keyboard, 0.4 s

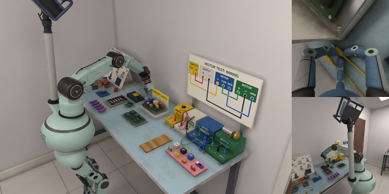R 53 991 1751, 35 85 -40, -56 53 64, 19, tips 0 -17 132, 15 9 132, -16 9 133. Base. Camera 998, -1 48 88, 100 2 0

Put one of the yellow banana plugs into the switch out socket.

> f2 x12 thumb 0 3 0 index -4 -3 0 middle 5 -3 0
